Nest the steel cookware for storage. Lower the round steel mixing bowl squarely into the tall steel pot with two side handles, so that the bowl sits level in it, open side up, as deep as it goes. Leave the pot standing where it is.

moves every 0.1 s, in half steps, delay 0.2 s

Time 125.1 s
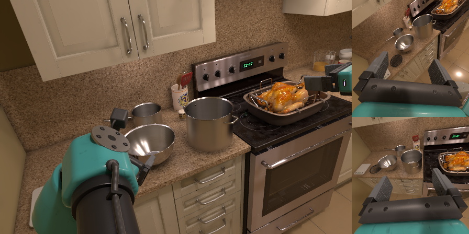C530 R595573417446525580583497556094 L467576351514531594582550472094

hold
R491504503498502501500
R477510506494504502500
R456520513491506505500
R437528520487510506495
R422536525482514508500
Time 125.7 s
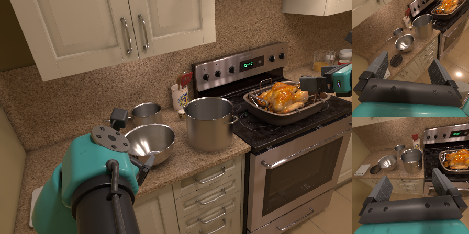C530 R592575418448527581584499554094 L467576351514531594582550472094

R410542527479518512497
R406544528477520512500
R406546528475520513496
R408546527475520513500
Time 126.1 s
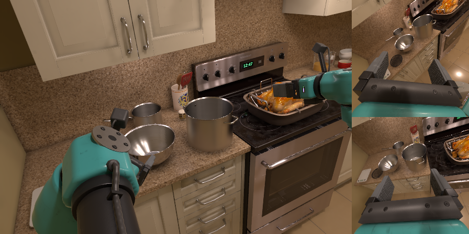C530 R576582422454534582589510545086 L467576351514531594582550472094

R408546527473520514496
R412544526473520514500
R412546526473522514495
R414546525475522513500
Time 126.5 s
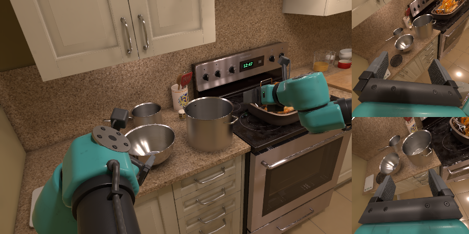C530 R554593429464547580592529525078 L467576351514531594582550472094

R415544525475520513496
R417544524473520514500
R419544524473522514496
R419546524473522514500
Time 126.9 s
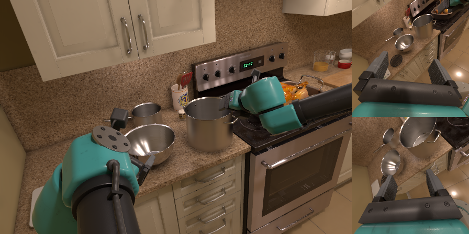C530 R535603435471560575591541503069 L467576351514531594582550472094

R419548524475520513496
R418550526475520513500
R416550527473522514497
R418550526473522514500
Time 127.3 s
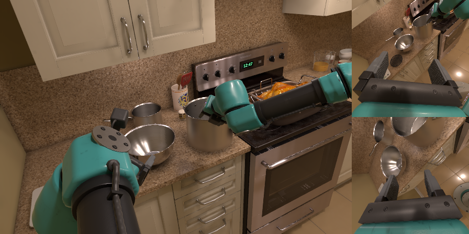C530 R519613439475570567586547482061 L467576351514531594582550472094

R418554526475520513500
R419558528475520513500
R417560529475520513496
R417564529475520513500
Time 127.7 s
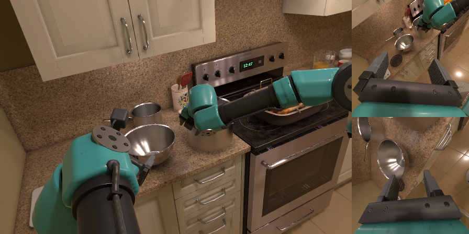C530 R501624445478581555576549459058 L467576351514531594582550472094

R421566529477520512500
R428568531479518512500
R440568529482514510500
R454564526486512509500
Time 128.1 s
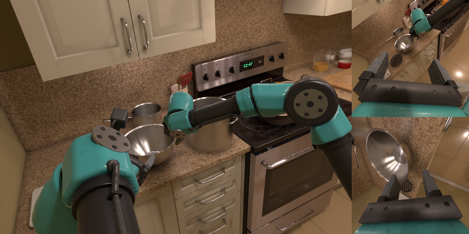C530 R483639452477588542564546438054 L467576351514531594582550472094

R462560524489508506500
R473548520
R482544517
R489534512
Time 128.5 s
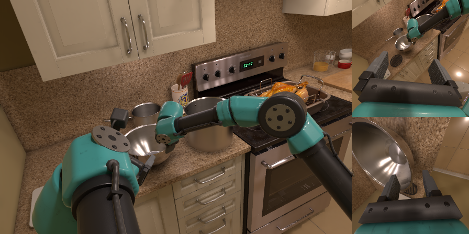C530 R471654458475591533555542427054 L467576351514531594582550472094

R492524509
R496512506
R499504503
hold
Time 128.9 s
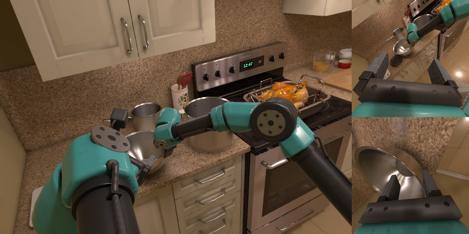C530 R469661461475591533555542427054 L467576351514531594582550472094

hold
R504490488
R506478475500498500500
R500472456500494500500
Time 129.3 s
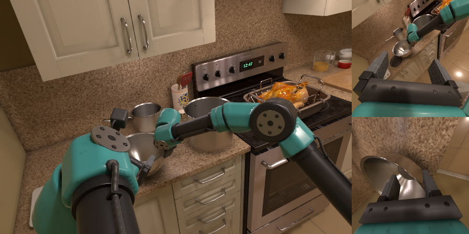C530 R469661460475591534555542428054 L467576351514531594582550472094

R489476443498490501494
R477488440498490501500
R470508451499494498494
R472524467
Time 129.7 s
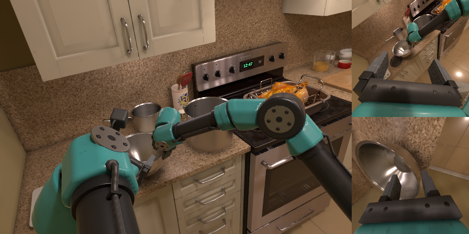C530 R468655450473591532558542430048 L467576351514531594582550472094

R479530488500498500500
R488528502
R493520504
R497510503
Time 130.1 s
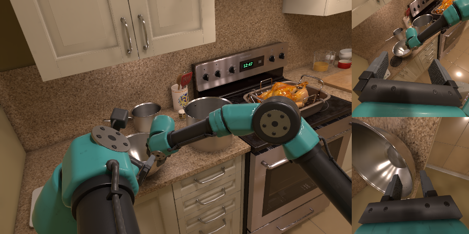C530 R462660445473591531560541432044 L467576351514531594582550472094

hold
hold
R495508498500500500489
R492518496500500500478
R491522499
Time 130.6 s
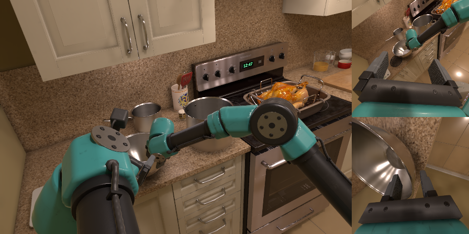C530 R462662445473591531560542432044 L467576351514531594582550472094

R494516502
R496510501
hold
R498504501500500500478
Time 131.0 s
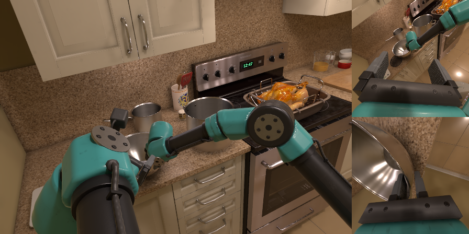C530 R460666445473591531560541432022 L467576351514531594582550472094

hold
hold
hold
hold
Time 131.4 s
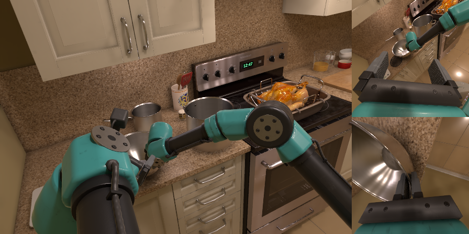C530 R460667445473591531560541432010 L467576351514531594582550472094

hold
R500486500
R503470501
R503446503
R508428506
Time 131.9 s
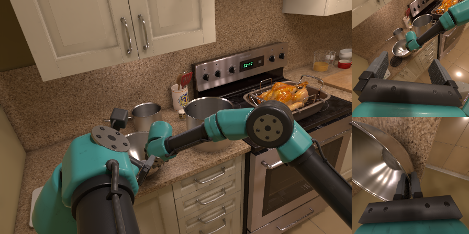C530 R460665445473592530560540431009 L467576351514531594582550472094

R517412511
R525404517503502503500
R534406520503506503500
R543408526503506503500
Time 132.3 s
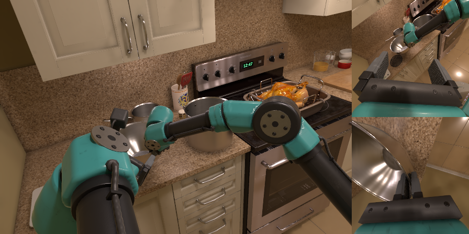C530 R463649447473592530560540431009 L467576351514531594582550472094

R551418531503506501500
R556426534503506501500
R558438533503506503500
R553450530503506503500
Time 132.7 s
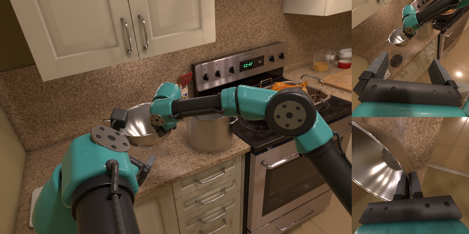C530 R473631452475592531557540429009 L467576351514531594582550472094

R539466522
R524480515503502501500
R511490509
R503496503
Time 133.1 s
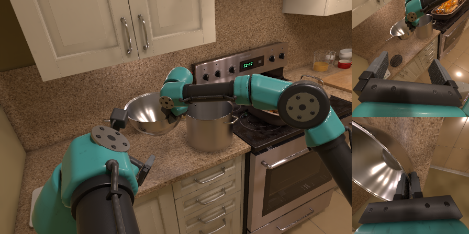C530 R483622458475591533555541427009 L467576351514531594582550472094

hold
hold
R511488507
R524478513503502503500
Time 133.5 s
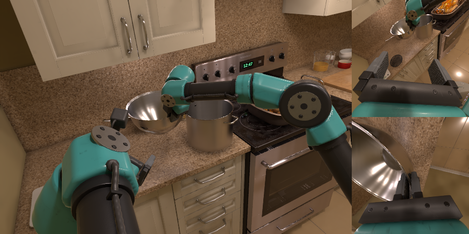C530 R484621458476591533554541427009 L467576351514531594582550472094

R542470524503506503500
R555466532501506502500
R569464542500508500500
R574468544500510500500
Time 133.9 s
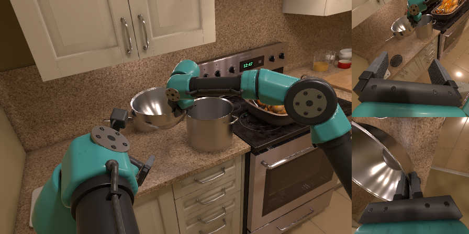C530 R491617462476591534552541425009 L467576351514531594582550472094

R576474544501510502500
R579480545501508502500
R579486545500510500500
R577494545500510500500
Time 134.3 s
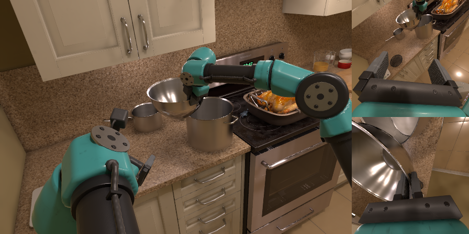C530 R507611472479592533547540421009 L467576351514531594582550472094

R579500547500510500500
R579510547503508501500
R569528542503508501500
R564540537500506500500
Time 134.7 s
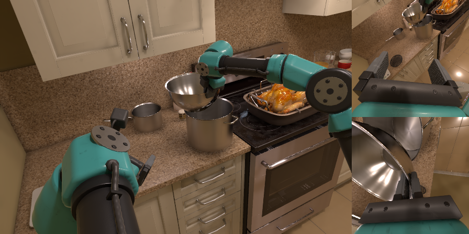C530 R525610482482593533542538417009 L467576351514531594582550472094

R545556527500504500500
R529562516
R511556507
R505546502
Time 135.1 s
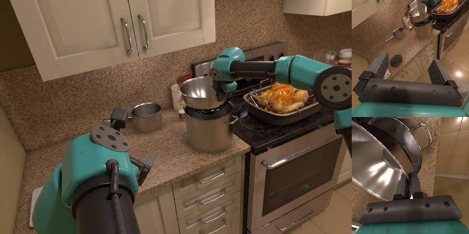C530 R537621489483593533538537415009 L467576351514531594582550472094

R502532499
R500522500
hold
R500500500
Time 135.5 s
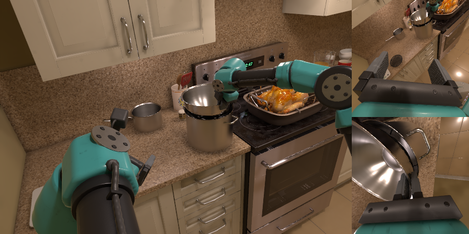C530 R538631489483593533538537415009 L467576351514531594582550472094

hold
hold
R501504502
R499510504
R499514503504500499500
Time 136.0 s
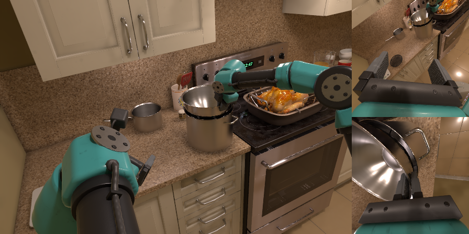C530 R538631489483593533538537415009 L467576351514531594582550472094

R500512500
R500510500
R501508502
R501508502
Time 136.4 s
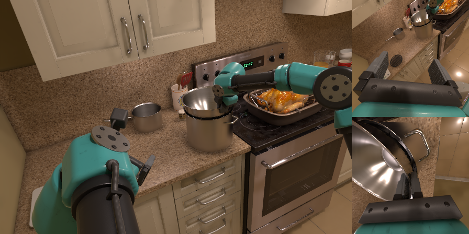C530 R538634489484593534539537416009 L467576351514531594582550472094

R500506500
R500502500
hold
R500498500500500500500
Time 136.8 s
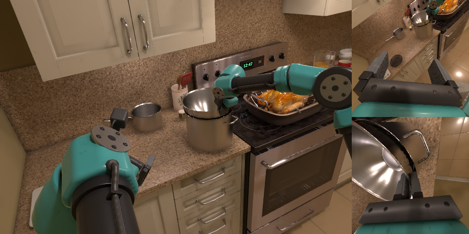C530 R538636490484593534539538416009 L467576351514531594582550472094

hold
hold
R500502500500500500517
hold
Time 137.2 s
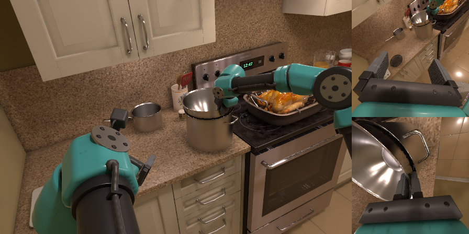C530 R538636490484593533539537416009 L467576351514531594582550472094

hold
hold
R500498500500500500516
R503488497
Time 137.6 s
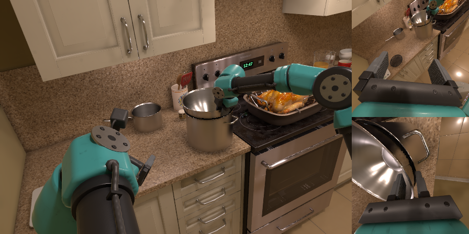C530 R538637490484593533539537416026 L467576351514531594582550472094

R505476490500500500520
R510460480
R515448470500500500517
R521436457
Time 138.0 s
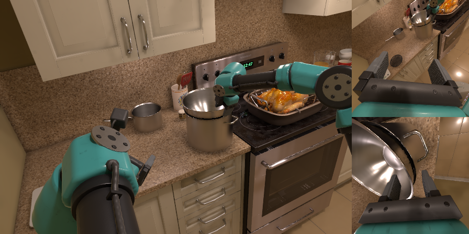C530 R539633488484593533539537416055 L467576351514531594582550472094

R524434447500500500517
R528434440
R528442440498500501517
R526452447
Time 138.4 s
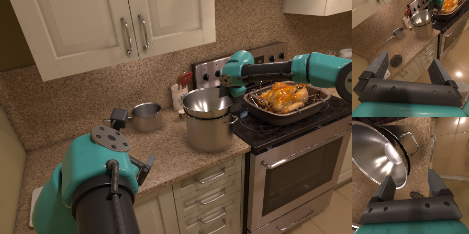C530 R543619478484593534539538416081 L467576351514531594582550472094

R522460452
R517474464
R511482477
R505494490
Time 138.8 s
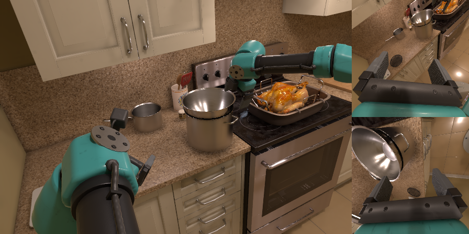C530 R549609467484593533539537416094 L467576351514531594582550472094

hold
hold
hold
hold
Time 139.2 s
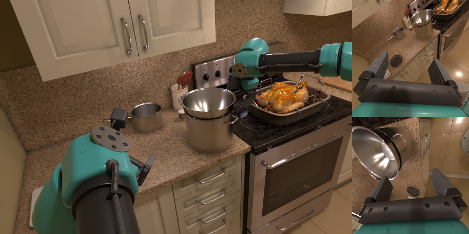C530 R550608464484593533539537416094 L467576351514531594582550472094

hold
hold
hold
hold
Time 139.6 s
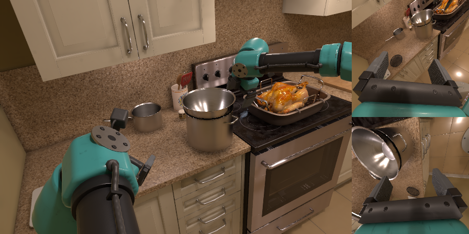C530 R550608464484593533539537416094 L467576351514531594582550472094

hold
hold
hold
hold
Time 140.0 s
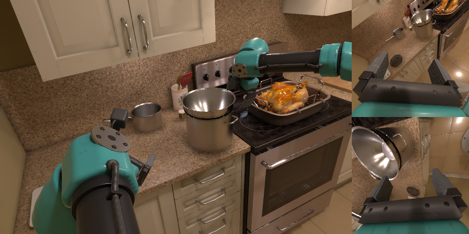C530 R550608464484593533539537416094 L467576351514531594582550472094

done
